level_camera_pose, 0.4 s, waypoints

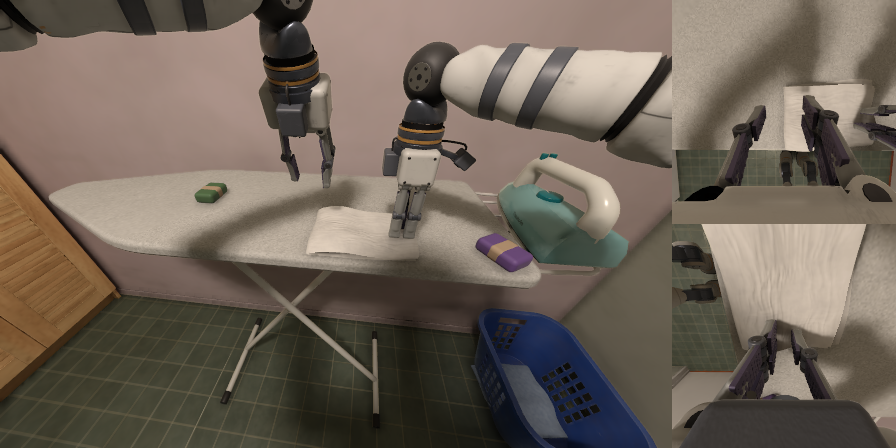R 122 241 341, 0 100 0, 11 0 99, 18. L -45 152 377, 4 94 34, 99 0 -11, 46. Camera 1150, 0 57 82, 100 0 0
R531560335500600500511500599018 L489538344504594534599500489046

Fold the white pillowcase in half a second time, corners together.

R531562337500600500512500599019
